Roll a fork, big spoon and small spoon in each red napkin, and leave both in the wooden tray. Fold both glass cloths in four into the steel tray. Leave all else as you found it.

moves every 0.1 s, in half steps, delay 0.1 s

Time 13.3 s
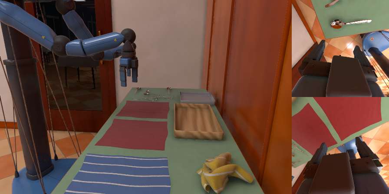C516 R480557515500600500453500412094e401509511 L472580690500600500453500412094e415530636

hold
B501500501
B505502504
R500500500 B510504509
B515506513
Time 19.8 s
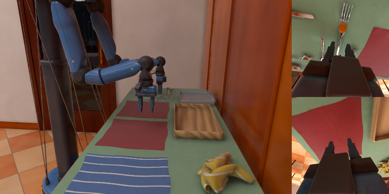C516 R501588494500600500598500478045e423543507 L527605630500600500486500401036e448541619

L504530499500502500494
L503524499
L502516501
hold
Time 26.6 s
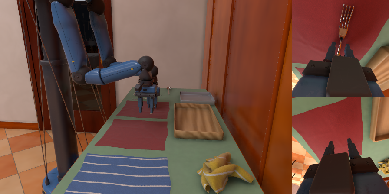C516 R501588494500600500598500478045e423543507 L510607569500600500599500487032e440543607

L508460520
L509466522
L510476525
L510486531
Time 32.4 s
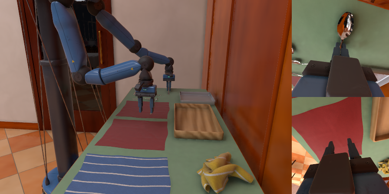C516 R501588494500600500598500478045e423543507 L547609674500600500600500490007e481518643

hold
hold
L498488495
L496474488
L493464483
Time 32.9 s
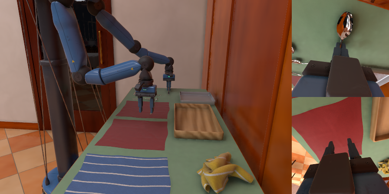C516 R501588494500600500598500478045e423543507 L547607673500600500600500490006e478521641

L492460480
L491466478
L488476473
L487488466
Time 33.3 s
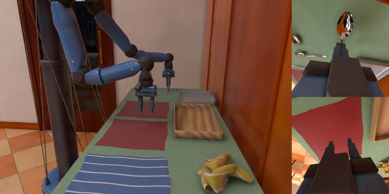C516 R501588494500600500598500478045e423543507 L546600669501600500599499490006e473526638

L487498459
L481500451
L476500441
L474500429
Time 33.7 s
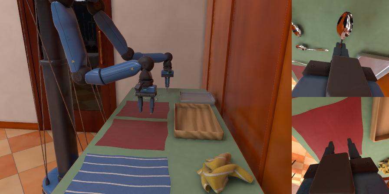C516 R501588494500600500598500478045e423543507 L542599660500600500600500490006e467531633

L471500420
L468500415
L466500410499502502500
L465500405
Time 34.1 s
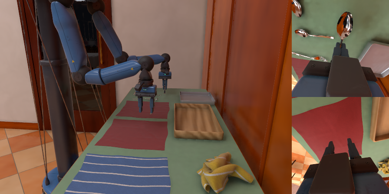C516 R501588494500600500598500478045e423543507 L536599643501600500600500490006e458537624

L464500403
L463500400
L463502400500502500500
L465502401
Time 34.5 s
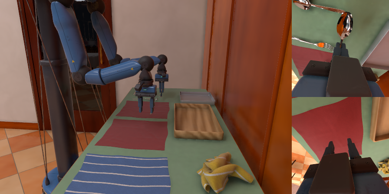C516 R501588494500600500598500478045e423543507 L527599618500600500599500489006e446542616

L466500403
L467500406498502499500
L468500410
L471500418
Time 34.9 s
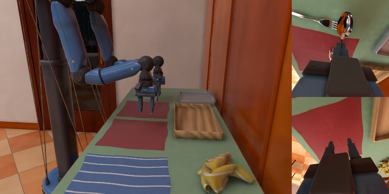C516 R501588494500600500598500478045e423543507 L519599597500600501599500487006e440543612

L473500425
L477500433
L480500442
L484500454
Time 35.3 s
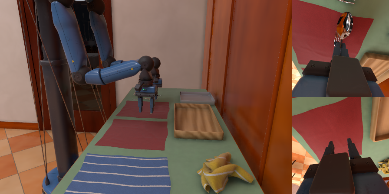C516 R501588494500600500598500478045e423543507 L514599582501600501599500487006e439543610

L488502466
L492504476
L494508481
L497516484
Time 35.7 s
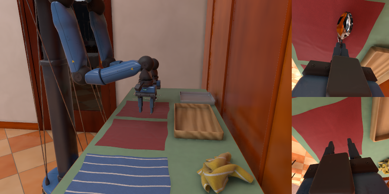C516 R501588494500600500598500478045e423543507 L511600574500600500599500487006e439543608

L496520486
L496522488
L498522489
L499518491500502500500
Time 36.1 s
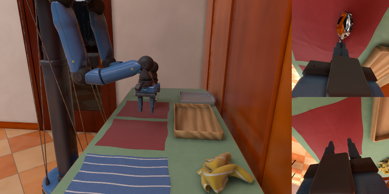C516 R501588494500600500598500478045e423543507 L511604571500600500599500487006e439543607

L498512493
L499506496
hold
hold
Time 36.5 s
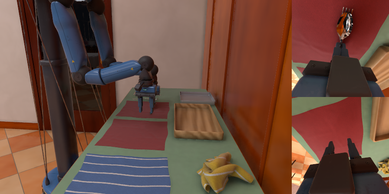C516 R501588494500600500598500478045e423543507 L510607569500600500599500487006e440543607

L499500502500500500524
hold
hold
L500498500
hold
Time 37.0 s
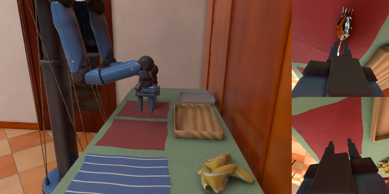C516 R501588494500600500598500478045e423543507 L510607569500600500599500487030e440543607

hold
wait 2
L499488504500504500500
L499474508500508500500
L499466515500512500500
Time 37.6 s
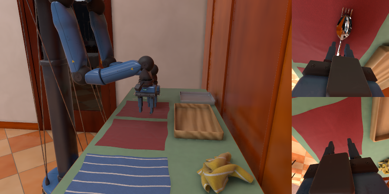C516 R501588494500600500598500478045e423543507 L510606570500600500599500485030e440543607

L500464517500516500500
L502470520500518500500
L501480522500518500500
L500490525499520502500
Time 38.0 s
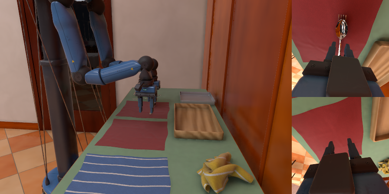C516 R501588494500600500598500478045e423543507 L511598574501600500596499472030e438543609

L502496530500520500500
L501498539502522501500
L501500547502526501500
L502500554500530500500
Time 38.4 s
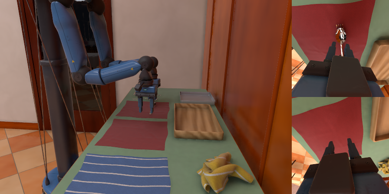C516 R501588494500600500598500478045e423543507 L511597580500600500591500459030e437543610

L503500558500530500500
L503500563500530500500
L502500566500532500500
L502500568502534501500
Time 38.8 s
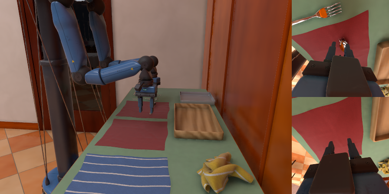C516 R501588494500600500598500478045e423543507 L511598595500600499577500436030e433544614

L503500571503536499500
L504500573501536498500
L503500575500534500500
L501500575502534501500
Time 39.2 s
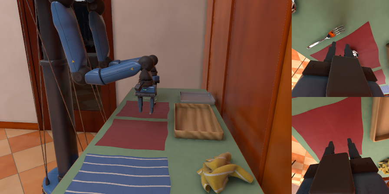C516 R501588494500600500598500478045e423543507 L512598609500600499560499420030e432544615

L503500571502534501500
L503500569502534501500
L502500566502534501500
L503500565500532500500
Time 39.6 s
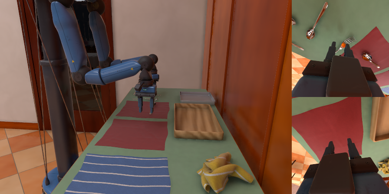C516 R501588494500600500598500478045e423543507 L513598625500600500537500407030e433544617

L502500560500528500500
L500502553503526499500
L501500545503526499500
L499500538500522500500
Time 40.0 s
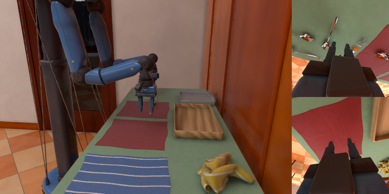C516 R501588494500600500598500478045e423543507 L513598639500600500515500401030e436544619

L500502532500520500500
L498510525502518501500
L498516518502514501500
L499520515500512500500
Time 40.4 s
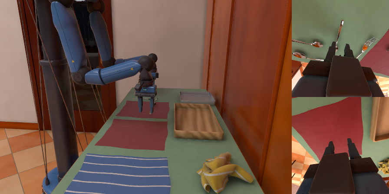C516 R501588494500600500598500478045e423543507 L513599646500600500498500400030e437543621

L498520512500510500500
L498514506
L499504502
hold
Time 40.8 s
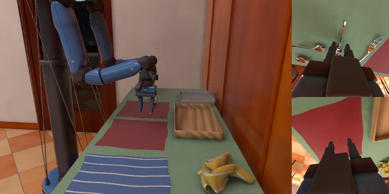C516 R501588494500600500598500478045e423543507 L513603648500600500491500400030e438543621

hold
L500506500500502500500
L503516499
L503520499
